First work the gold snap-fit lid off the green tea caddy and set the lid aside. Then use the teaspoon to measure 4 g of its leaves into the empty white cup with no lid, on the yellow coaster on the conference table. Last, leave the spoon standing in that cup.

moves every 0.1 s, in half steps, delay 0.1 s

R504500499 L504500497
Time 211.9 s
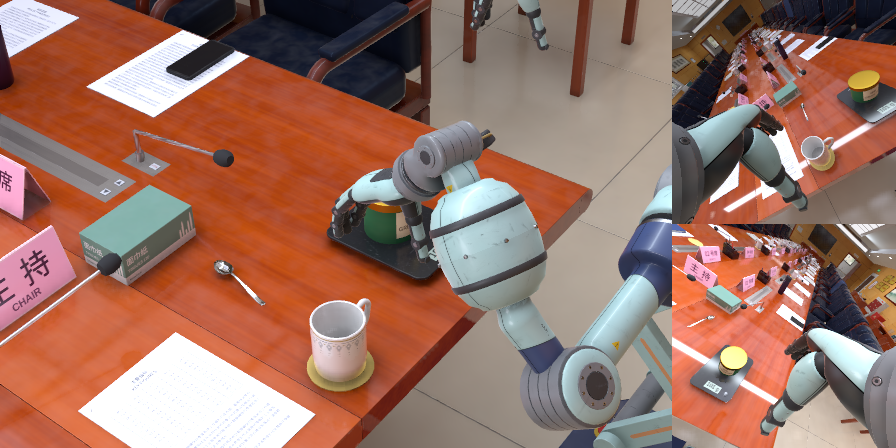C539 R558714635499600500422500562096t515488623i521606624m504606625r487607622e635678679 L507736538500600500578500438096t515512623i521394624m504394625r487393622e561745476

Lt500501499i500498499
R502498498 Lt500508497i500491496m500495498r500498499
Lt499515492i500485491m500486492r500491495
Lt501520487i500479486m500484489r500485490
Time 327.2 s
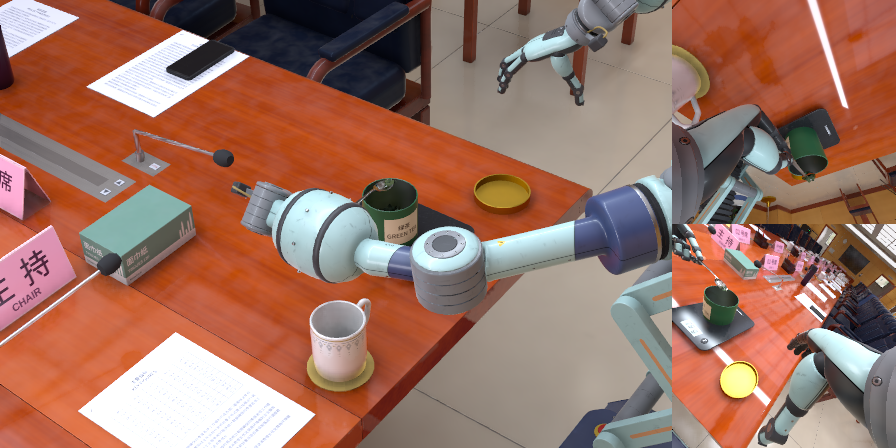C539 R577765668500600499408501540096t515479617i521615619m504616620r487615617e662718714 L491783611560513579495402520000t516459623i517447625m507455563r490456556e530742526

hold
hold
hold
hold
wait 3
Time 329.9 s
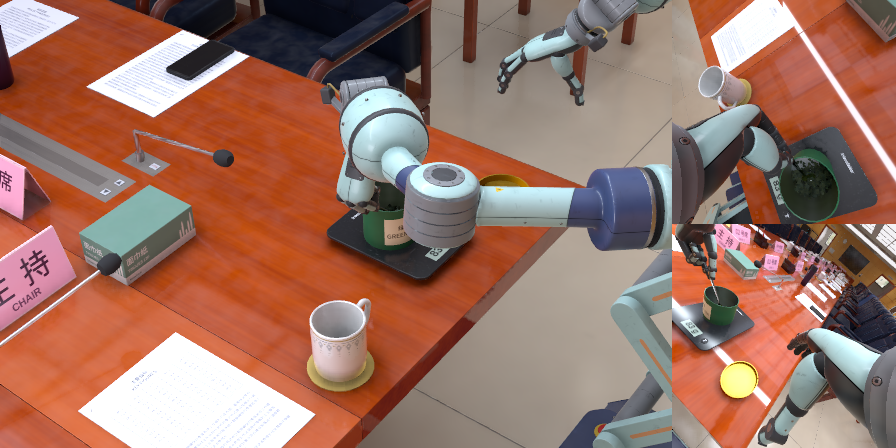C539 R577765668500600499408501540096t515479617i521615619m504616620r487615617e662719714 L502785622530584545543446572000t516459623i517447625m507455563r490456556e528723538

L513506508505500495500
L513504508505500495500
L509502505
L504500499504500497500
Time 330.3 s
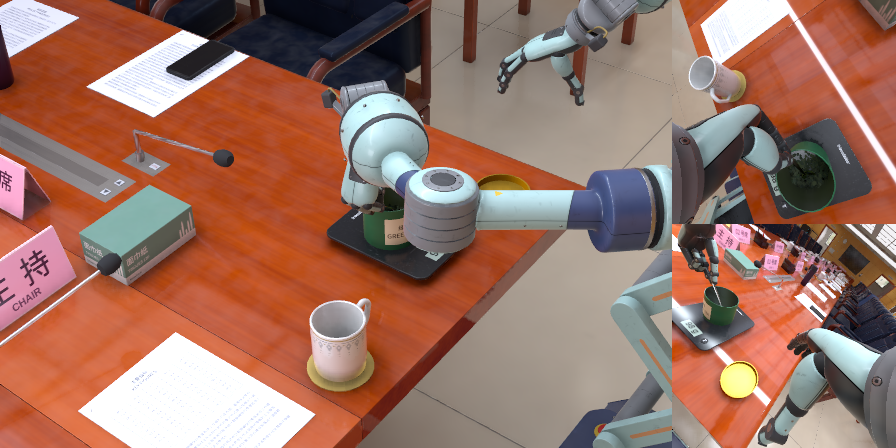C539 R577765668500600499408501540096t515479617i521615619m504616620r487615617e662719714 L504787624534580549541441570000t516459623i517447625m507455563r490456556e528725538

L499500494509500493500
L494502489514500488500
L494504489518500485500
L494504489518500485500
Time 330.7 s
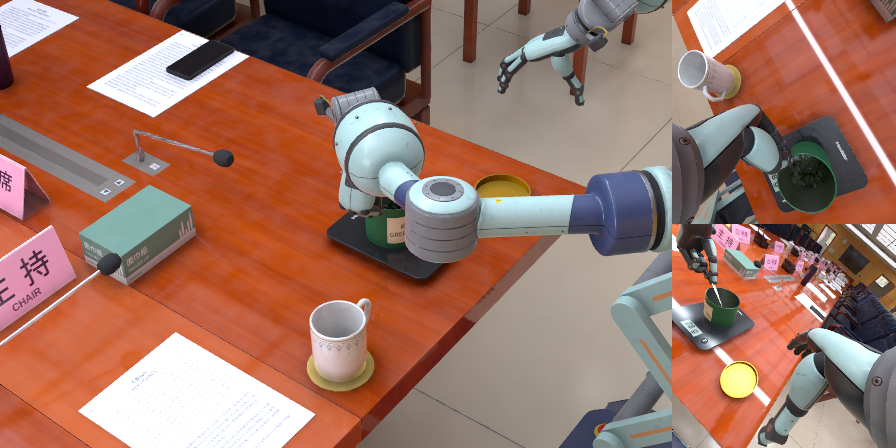C539 R577765668500600499408501540096t515479617i521615619m504616620r487615617e662719714 L504787623539574555536433565000t516459623i517447625m507455563r490456556e528727536

L494502487518500485500
L492498487518500485500e498516502
L492500485518500483500e499512506
L489502483518500483500e499518508
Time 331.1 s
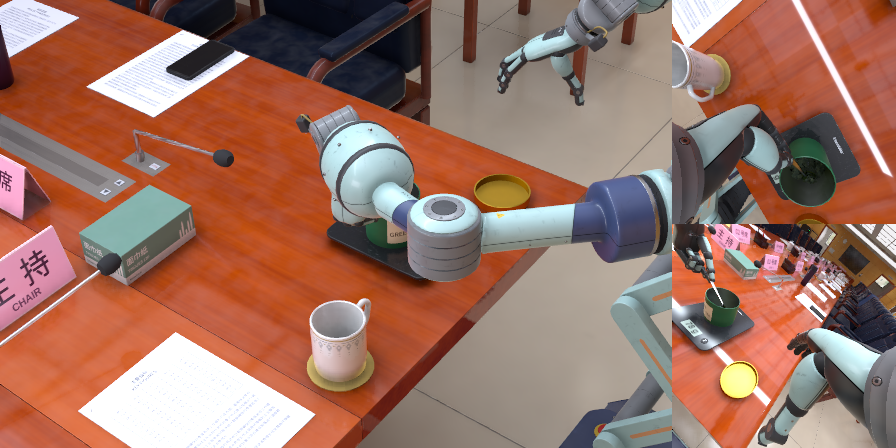C539 R577765668500600499408501540096t515479617i521615619m504616620r487615617e662718714 L502787622547561564527421555000t516459623i517447625m507455563r490456556e528731530

L490504485520500483500e498528512
L489504483522500482500
L489504481523500480500
L487508480523500480500
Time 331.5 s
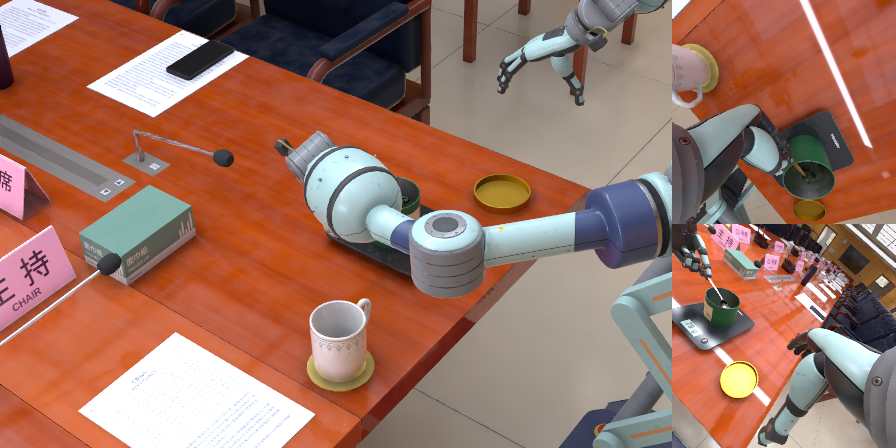C539 R577765668500600499408501540096t515479617i521615619m504616620r487615617e662719714 L499788619554543572516411542000t516459623i517447625m507455563r490456556e529734527

L484506478521500480500
L484500478520500483500
L485490480518500485500
L487484482514500488500
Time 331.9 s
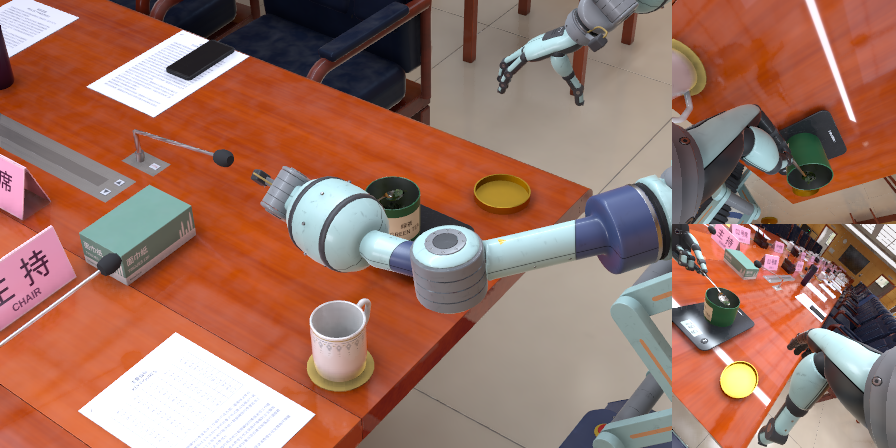C539 R577765668500600499408501540096t515479617i521615619m504616620r487615617e662719714 L495788615559524577502404528000t516459623i517447625m507455563r490456556e530740525

L487480482511500490500
L489478483509500493500
L496484488
hold
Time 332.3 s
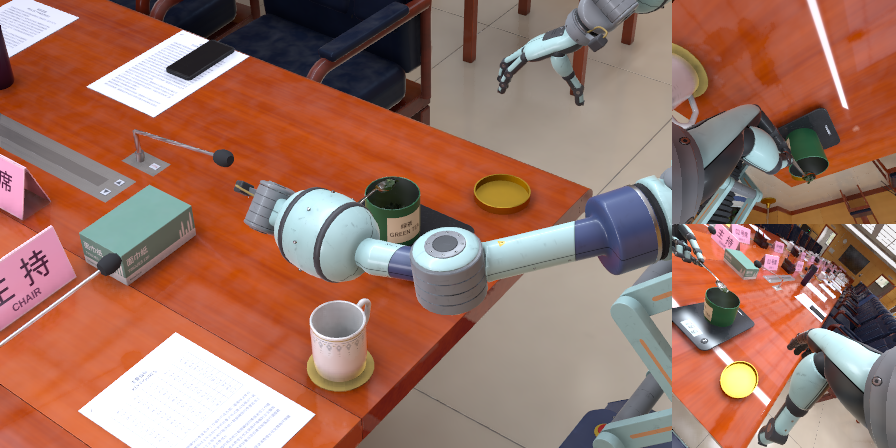C539 R577765668500600499408501540096t515479617i521615619m504616620r487615617e662719714 L492784612560514579496402520000t516459623i517447625m507455563r490456556e530741526

hold
hold
hold
hold
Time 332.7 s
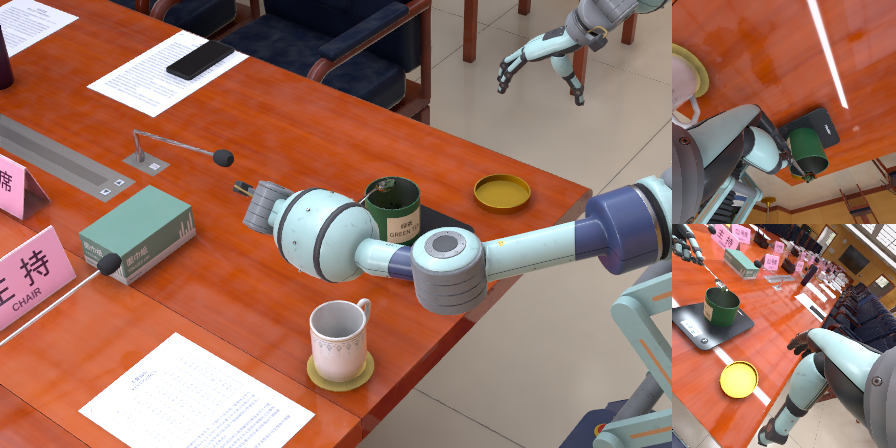C539 R577765668500600499408501540096t515479617i521615619m504616620r487615617e662719714 L492783611560513579495402520000t516459623i517447625m507455563r490456556e530741526

hold
hold
hold
hold
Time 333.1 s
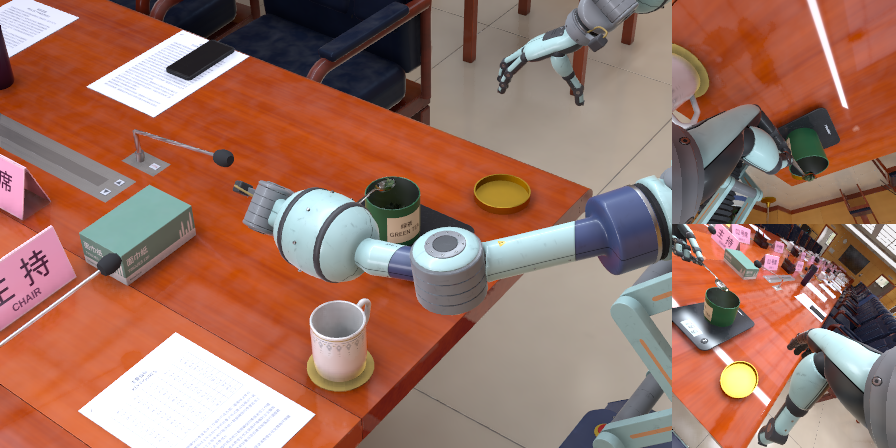C539 R577765668500600499408501540096t515479617i521615619m504616620r487615617e662719714 L492783611560513579495402520000t516459623i517447625m507455563r490456556e530741526

hold
L499498466500496500500
L491496433500492500500
L488496411500490500500
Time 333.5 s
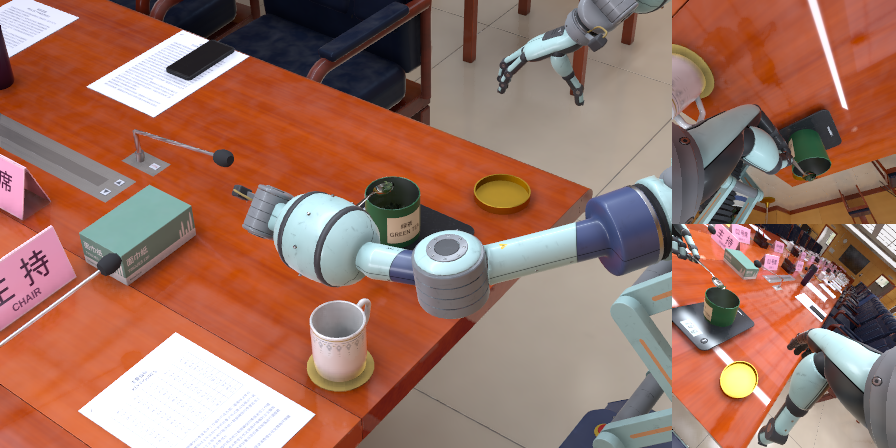C539 R577765668500600499408501540096t515479617i521615619m504616620r487615617e662719714 L491783607559514580495402520000t516459623i517447625m507455563r490456556e530741524

L492498408500490500500
L492498408500490500500e509494470
L490496410500490500500
L488496409500488500500
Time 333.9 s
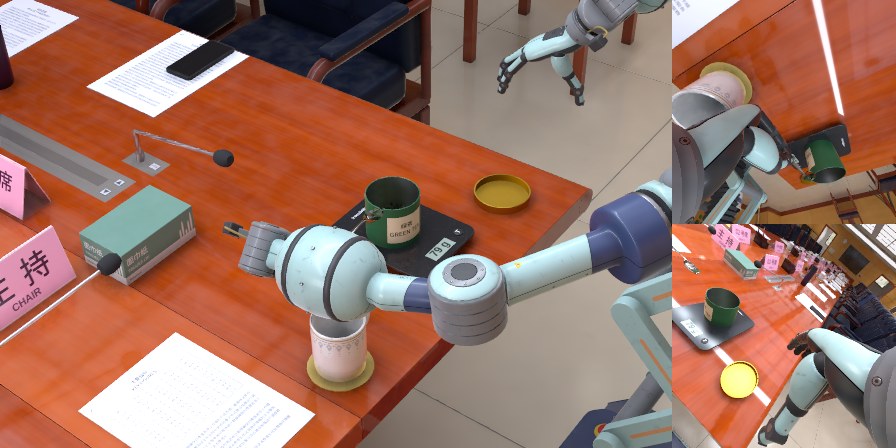C539 R577765668500600499408501540096t515479617i521615619m504616620r487615617e662718714 L488783587552514584493402520000t516459623i517447625m507455563r490456556e534740510

L490500408500488500500
L492498408500490500500
L492496410498490500500
L490496412498490500500
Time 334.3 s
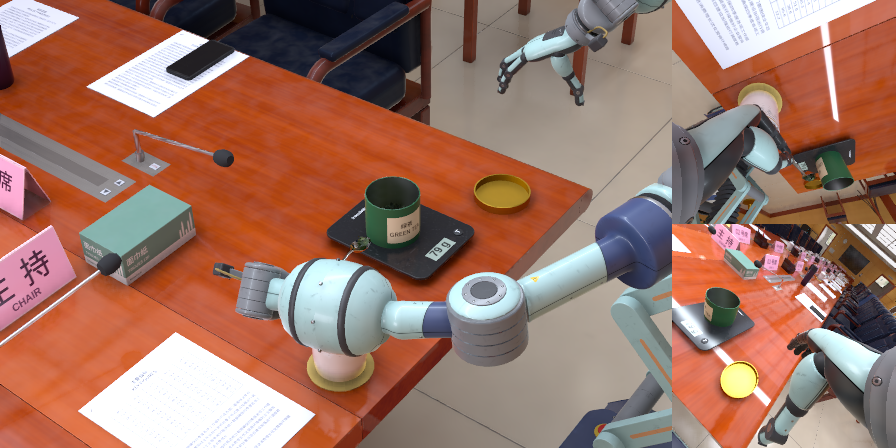C539 R577765668500600499408501540096t515479617i521615619m504616620r487615617e662718714 L484783567545514588492402520000t516459623i517447625m507455563r490456556e540738499

L490498410500490500500
L492498410500490502500
L492498412500488502500
L493496414500488500500
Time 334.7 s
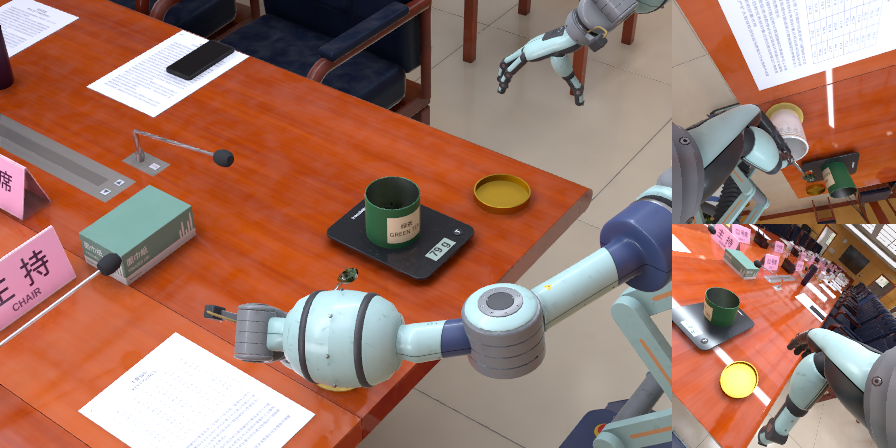C539 R577765668500600499408501540096t515479617i521615619m504616620r487615617e662718714 L481782548537515592491402519000t516459623i517447625m507455563r490456556e544737493

L493496418496490501500
L493486442487496508500
L495476470478502514500
L497470494472506516500
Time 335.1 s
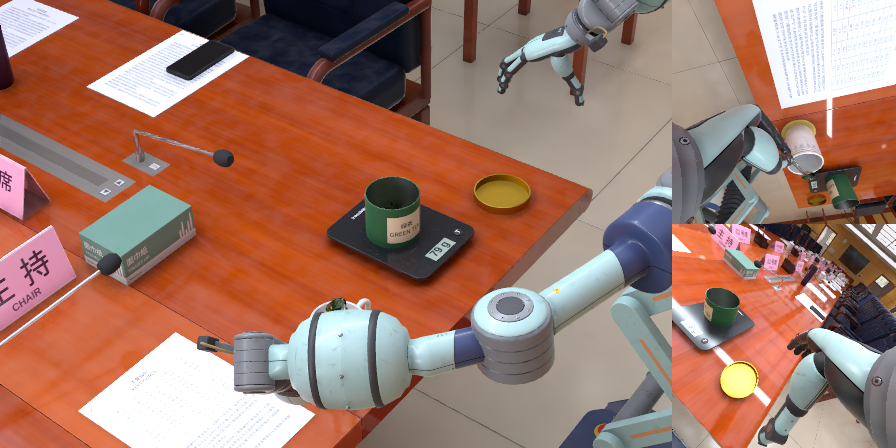C539 R577765668500600499408501540096t515479617i521615619m504616620r487615617e662718714 L478781533531522592493403525000t516459623i517447625m507455563r490456556e546736489

L499466508468508517500
L500466514467508519500
L503468518467508519500
L505470519468508517500
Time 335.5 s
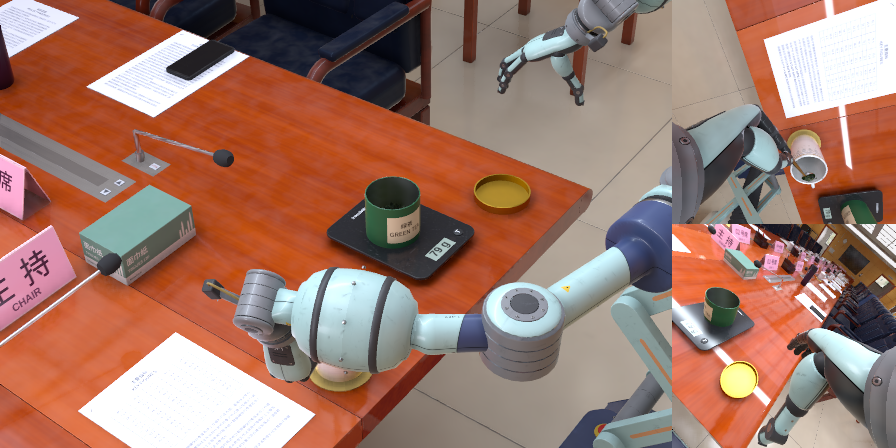C539 R577765668500600499408501540096t515479617i521615619m504616620r487615617e662718714 L477775534531548582509413548000t516459623i517447625m507455563r490456556e548732487

L505472521468510517500
L508474525469510519500
Re494510499 L511476529469508519500e480488525
L513476528469508519500
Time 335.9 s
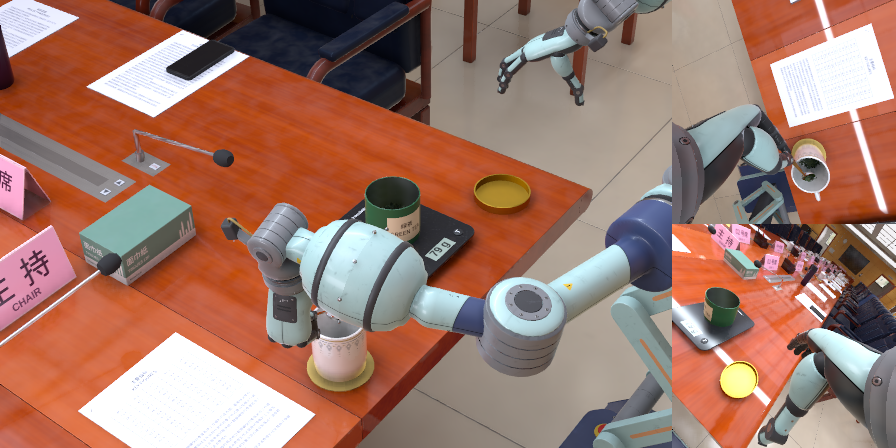C539 R577765668500600499408501540096t515479617i521615619m504616620r487615617e662718714 L478770539528571565524429566000t516459623i517447625m507455563r490456556e548730487

L514474526469508521500
L516478526471508523500
L518480525473510524500
L520482525471510525500
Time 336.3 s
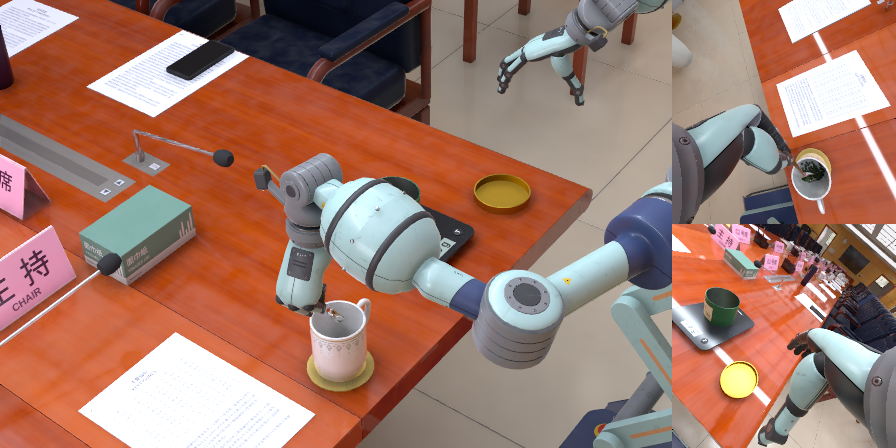C539 R577765668500600499408501540096t515479617i521615619m504616620r487615617e662719714 L480766544518588545539452579000t516459623i517447625m507455563r490456556e547728488

L520484527471508525500
L522486527473508524500
L525490529473510524500
L527494528471510525500
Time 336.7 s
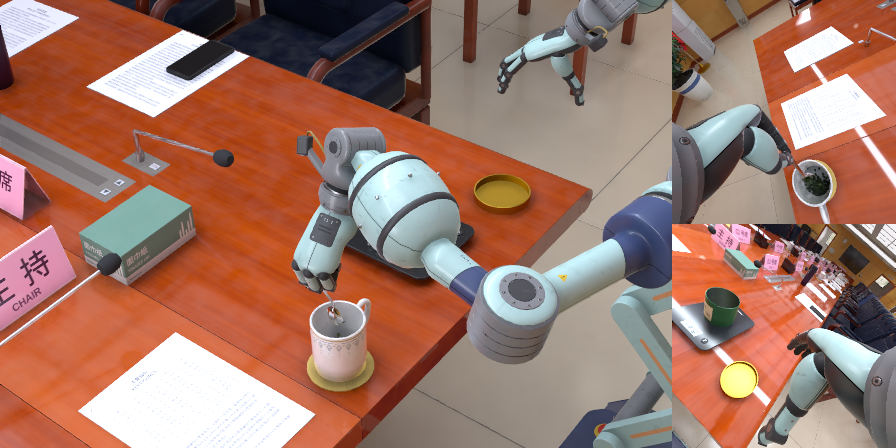C539 R577765668500600499408501540096t515479617i521615619m504616620r487615617e662719714 L484763549502597524551478583000t516459623i517447625m507455563r490456556e546728490

L526498526471508525500
L524500527475508522500e474494541
L524502525477508520500e476486538
L516500512486504512500e481488531
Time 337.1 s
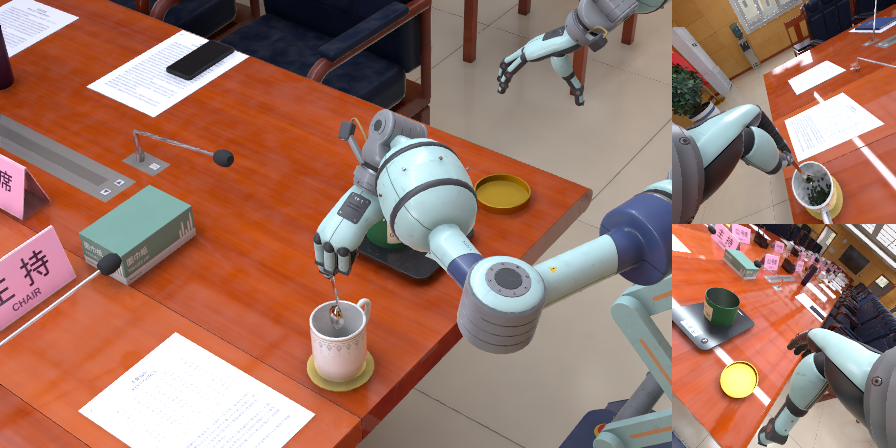C539 R577765668500600499408501540096t515479617i521615619m504616620r487615617e662719714 L488763555485599505559505581000t516459623i517447625m507455563r490456556e543728494

L504498501498500502500
L490482485510500488500
L480466475521500477500
L475460471526500474500
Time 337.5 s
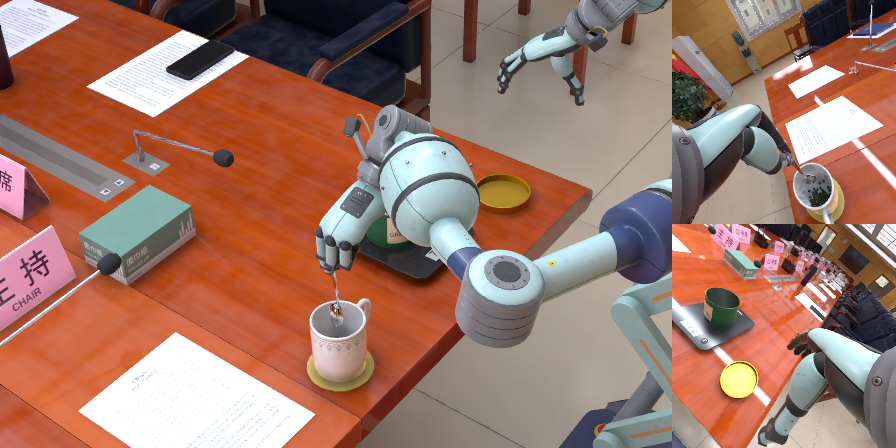C539 R577765668500600499408501540096t515479617i521615619m504616620r487615617e662719714 L488761554487599506559503580000t516459623i517447625m507455563r490456556e542726495

L474462478528500473500
L483474507526498474500
L494490539524496474500
L504504564521496477500
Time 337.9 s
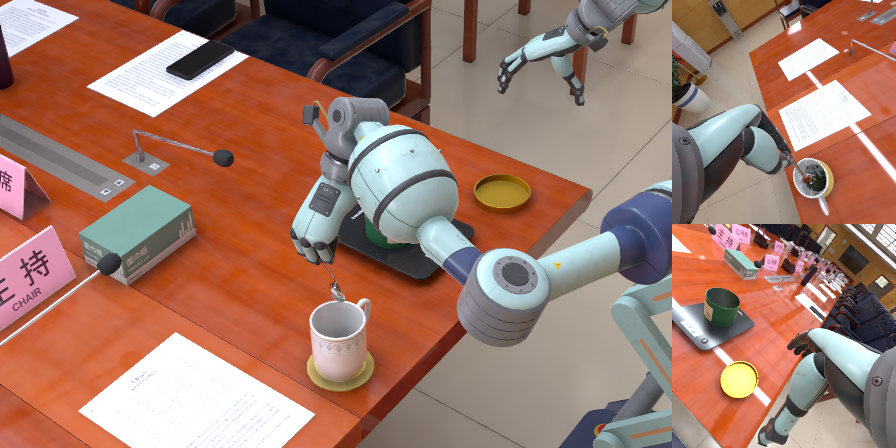C539 R577765668500600499408501540096t515479617i521615619m504616620r487615617e662719715 L484754554507596526556475579000t516459623i517447625m507455563r490456556e543724494

L510510575519494479500
L515512581517494481500e463488573
L517512582516494483500
L520510586512494486500
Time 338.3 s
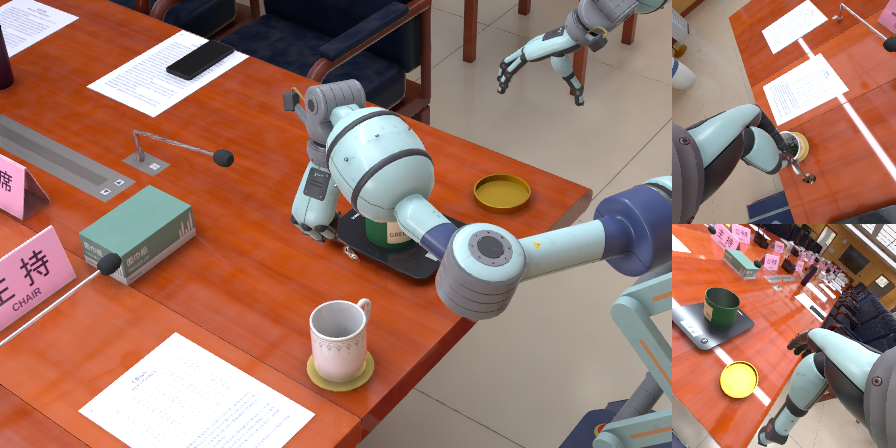C539 R577765668500600499408501540096t515479617i521615619m504616620r487615617e662719714 L486757572521590539547456576000t516459623i517447625m507455563r490456556e537722504

L524510589510492488500
L526510591507492493500
L527508593505492495500
L531506596504492497500
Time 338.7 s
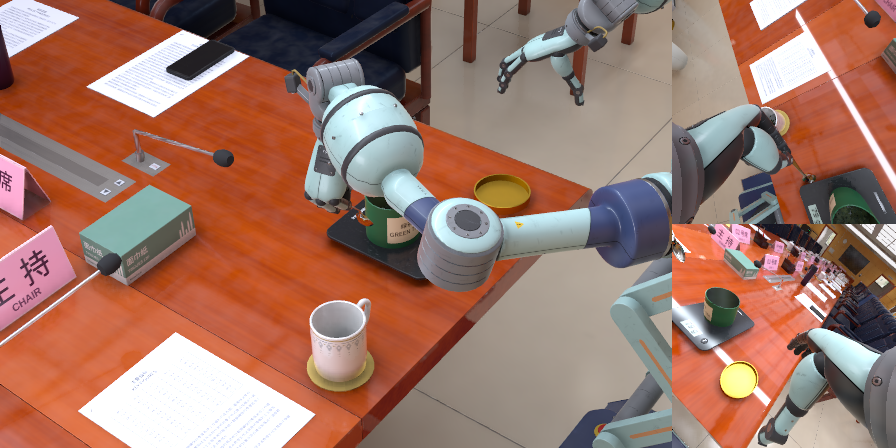C539 R577765668500600499408501540096t515479617i521615619m504616620r487615617e662719714 L491759593526585546539448576000t516459623i517447625m507455563r490456556e532722516

L534506598502492500500e481494596
L533516592498494502500
L529528582495494505500
L523548559489496508500
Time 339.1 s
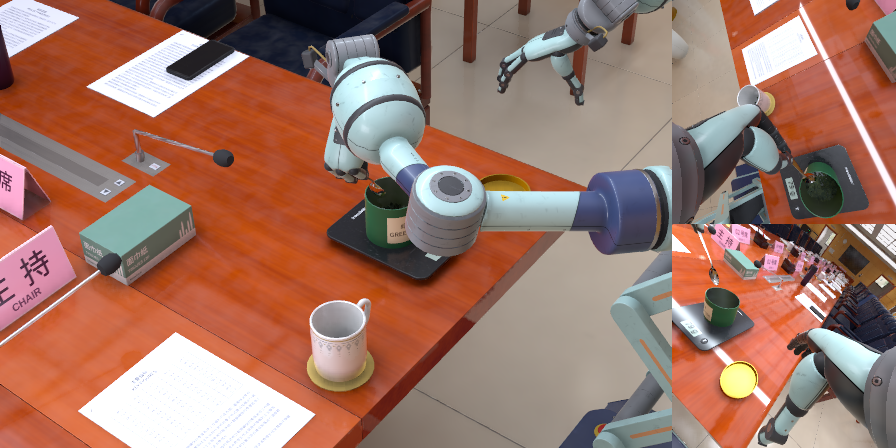C539 R577765668500600499408501540096t515479617i521615619m504616620r487615617e662719714 L498762614523585547535448578000t516459623i517447625m507455563r490456556e529721532

L515560534487498510500
L511562519489500508500
L510556515491500507500
L512546512
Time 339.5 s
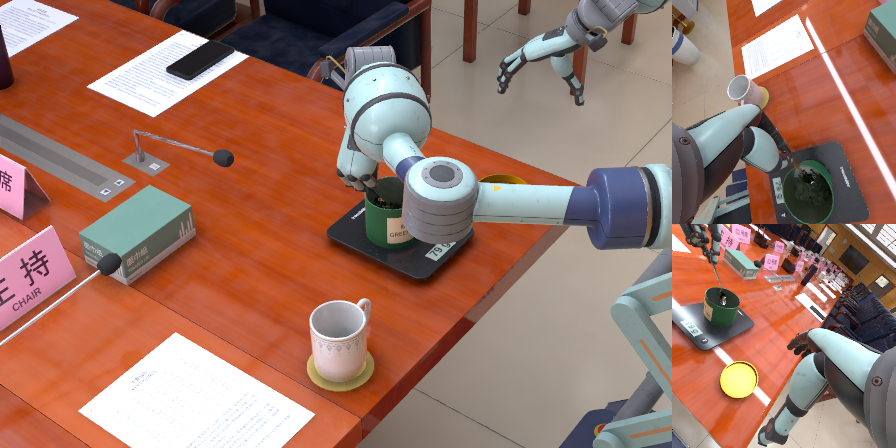C539 R577765668500600499408501540096t515479617i521615619m504616620r487615617e662719714 L500775621517590539536457583000t516459623i517447625m507455563r490456556e528725543

L511538508502500500500
L507528503511500492500e500518510
L502520500517500489500
L504514499517500489500
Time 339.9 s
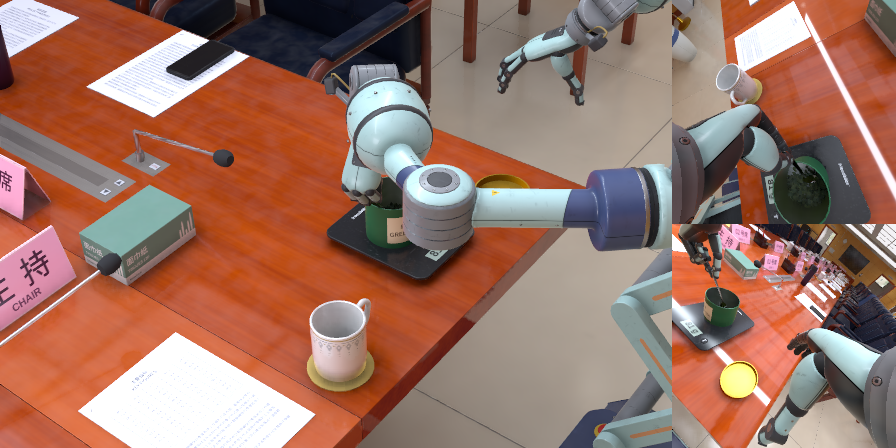C539 R577765668500600499408501540096t515479617i521615619m504616620r487615617e662719715 L502783624518589541536455582000t516459623i517447625m507455563r490456556e528729544

L506514501517500489500
L504510501515500490500
L504508501515500492500
L501504496515500492500
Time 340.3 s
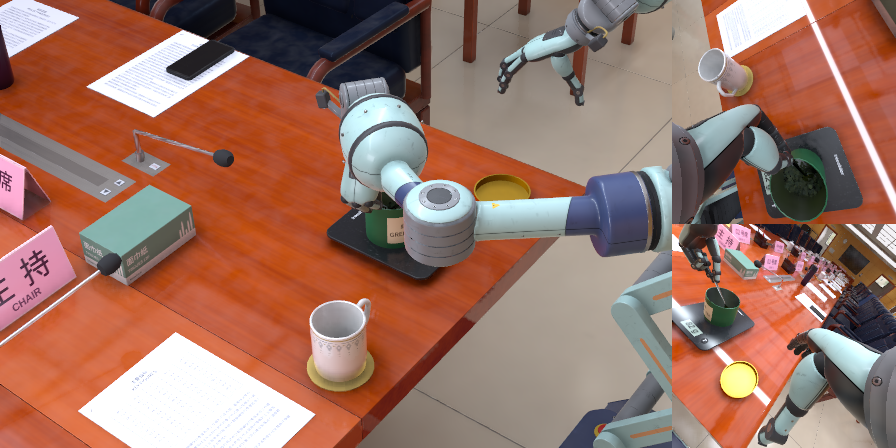C539 R577765668500600499408501540096t515479617i521615619m504616620r487615617e662719715 L502786625525582551532443576000t516459623i517447625m507455563r490456556e528732540

L498498490517500489500
L494496487516500487500
L491496483518500487500
L491498479524500484500
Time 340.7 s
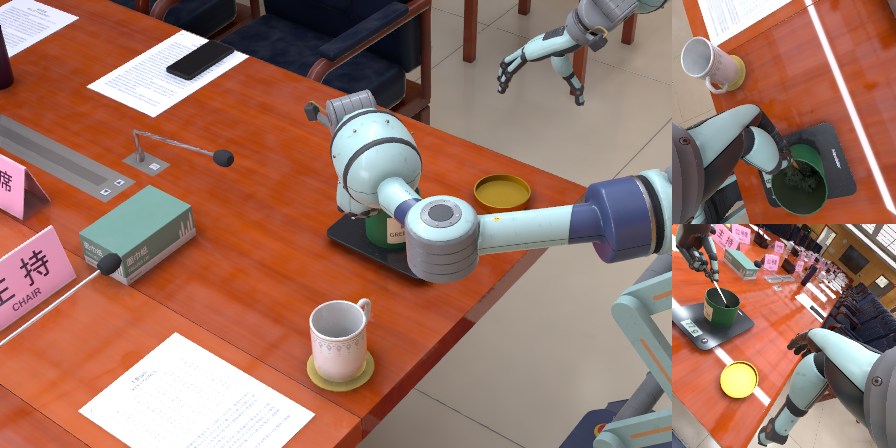C539 R577765668500600499408501540096t515479617i521615619m504616620r487615617e662719715 L501786624531573560526432569000t516459623i517447625m507455563r490456556e528735534

L490502473527500482500
L487504472531500481500
L489506471533500479500
L491510471531500479500
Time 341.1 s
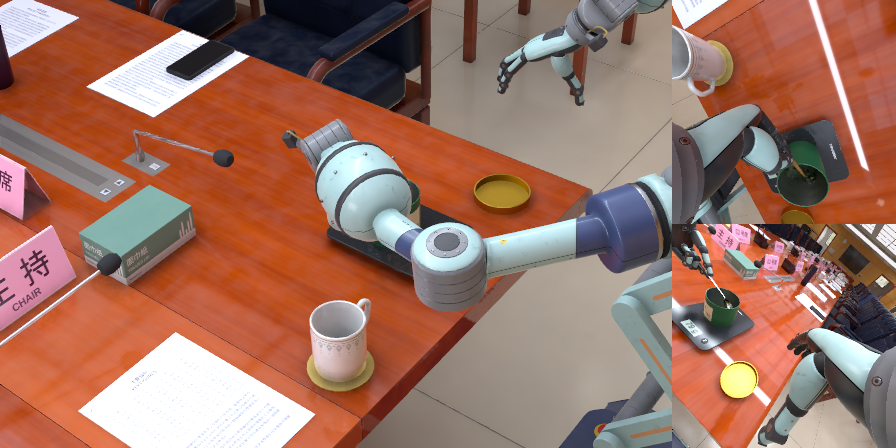C539 R577765668500600499408501540096t515479617i521615619m504616620r487615617e662719715 L499786619541552575514415551000t516459623i517447625m507455563r490456556e530739525

L492510473529500481500
L495506483519500489500
hold
hold
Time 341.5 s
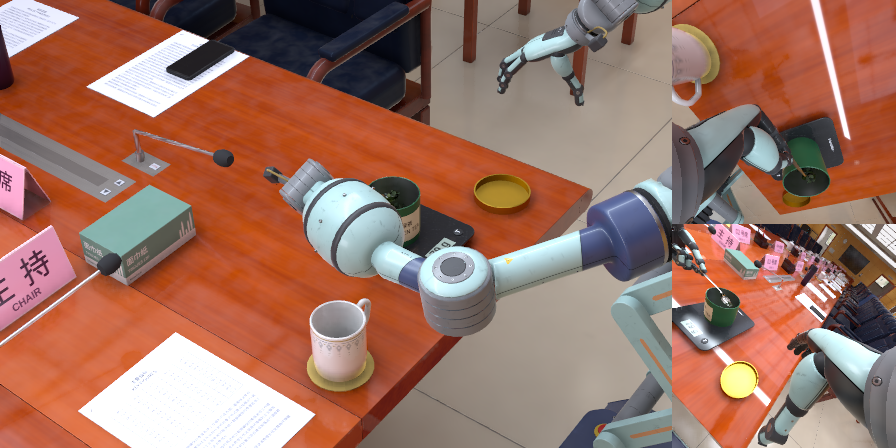C539 R577765668500600499408501540096t515479617i521615619m504616620r487615617e662719715 L497788615546533582504407536000t516459623i517447625m507455563r490456556e532744519

L504498499500500500500
L504498497
hold
L501496494504500497500
